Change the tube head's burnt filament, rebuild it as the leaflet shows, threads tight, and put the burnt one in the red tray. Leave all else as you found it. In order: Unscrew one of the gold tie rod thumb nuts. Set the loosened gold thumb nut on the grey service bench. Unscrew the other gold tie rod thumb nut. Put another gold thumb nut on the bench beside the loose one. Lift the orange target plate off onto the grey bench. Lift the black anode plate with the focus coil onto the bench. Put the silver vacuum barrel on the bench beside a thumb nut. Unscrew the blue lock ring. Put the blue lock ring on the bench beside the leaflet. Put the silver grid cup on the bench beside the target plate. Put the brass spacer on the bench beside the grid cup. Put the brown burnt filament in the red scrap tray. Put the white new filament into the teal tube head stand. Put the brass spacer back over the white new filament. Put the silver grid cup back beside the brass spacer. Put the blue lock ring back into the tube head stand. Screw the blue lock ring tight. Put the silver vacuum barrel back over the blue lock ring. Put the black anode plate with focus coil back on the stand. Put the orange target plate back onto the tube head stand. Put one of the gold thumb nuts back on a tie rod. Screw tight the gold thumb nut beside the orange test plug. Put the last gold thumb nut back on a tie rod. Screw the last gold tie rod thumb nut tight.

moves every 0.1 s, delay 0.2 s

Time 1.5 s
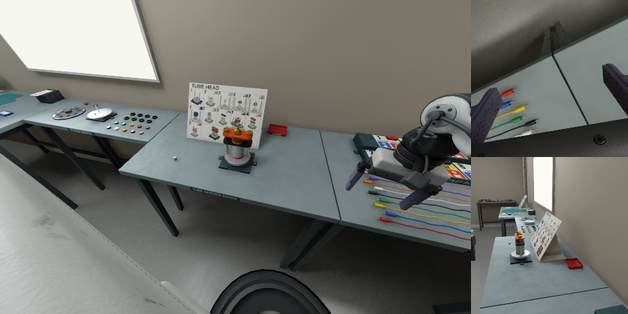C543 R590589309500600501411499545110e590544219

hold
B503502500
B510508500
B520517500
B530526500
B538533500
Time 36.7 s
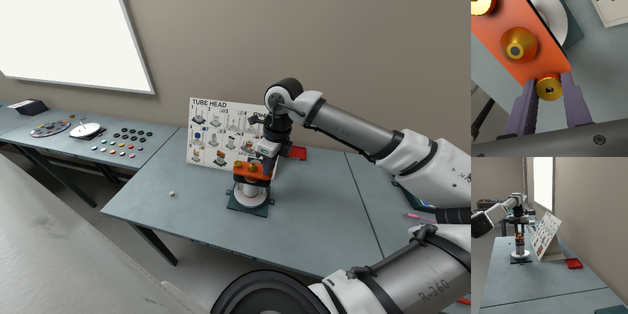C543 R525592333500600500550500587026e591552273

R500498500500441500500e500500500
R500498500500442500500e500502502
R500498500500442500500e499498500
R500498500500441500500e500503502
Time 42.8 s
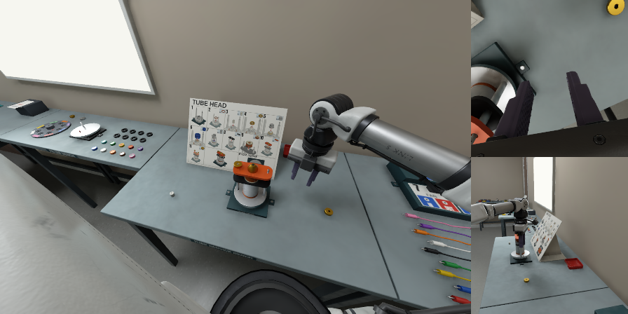C543 R548596329500600500582500442037e593546250

R446481513500532500500e485492546
R444484513500532500500e482493548
R444488514501532500500e478495549
R446495513501531501500e477497546
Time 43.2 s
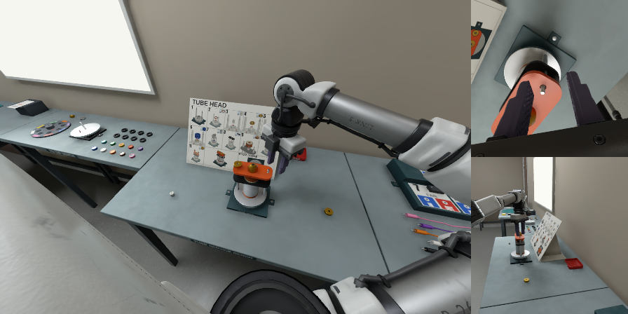C543 R527587333500600500550499413037e588542268

R453504511500527501500e477494536
R465513508500521501500e482493524
R482520504500512500500e492502514
R494521501e502514510
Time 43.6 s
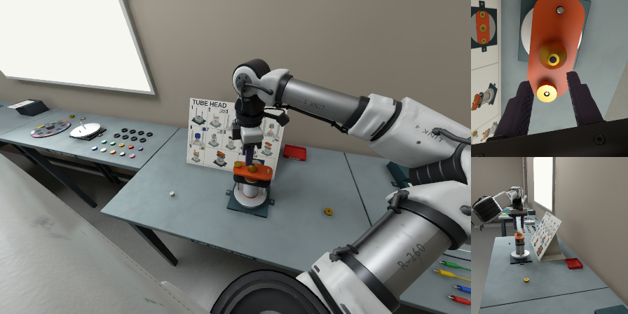C543 R506585338500600500510500401037e579539286

R499517500500501500500e505520509
R500510501e504516507
hold
R500501500
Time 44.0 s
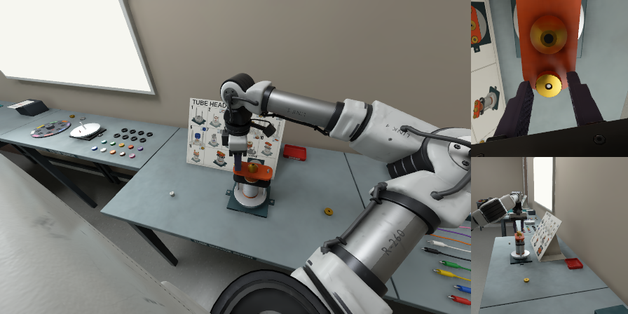C543 R501592339500600500499500400037e577544291

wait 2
R500500500500500500462
R500500499500499500500
R500500499500498500500
R500500500500496500500
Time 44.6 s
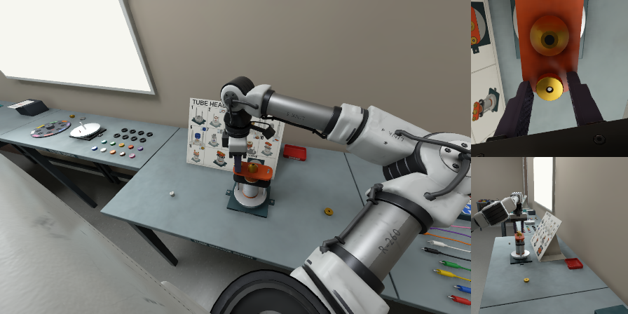C543 R501593339500600500500500400037e578545292

R500500500500492500500
R500500499500485500500
R500500499500468500500
R500500499500452500500e503523510
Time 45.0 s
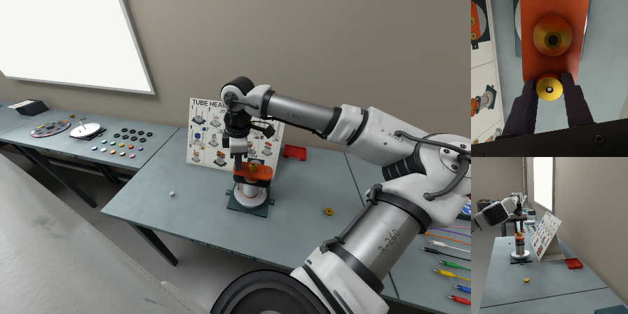C543 R501593339500600500507500400027e578545292

R500500499499443500500
R500500499499441500500e501511505
R500500499499441500500e500503501
R500500499499441500500e500498499
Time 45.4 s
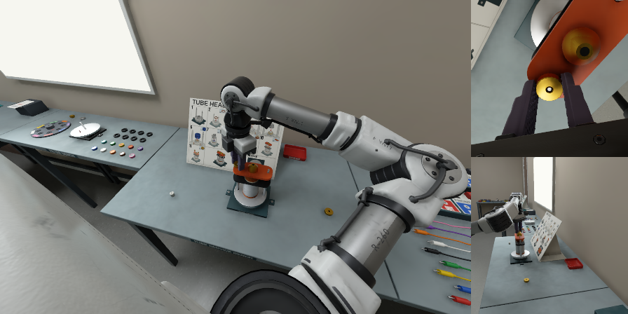C543 R501593339500600500573500432027e579553295

R500500499499441500500e500502501
R500500499499441500500e499498500
R500500499499442499500e499502502
R500500499499442499500e499499501
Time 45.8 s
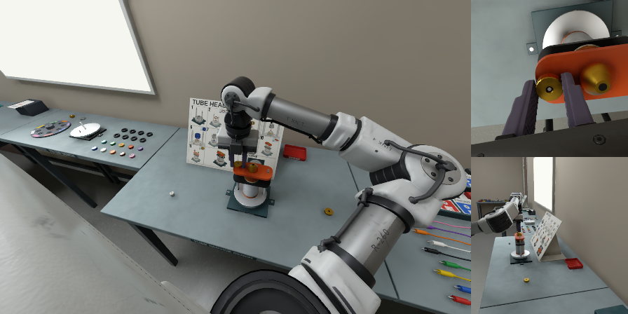C543 R501593339500600500600500506027e579553295

R500500499499441499500e499495499
R500500499499441500500e500497499
R500500499499441500500e500498499
R500500499500441500500e500502501
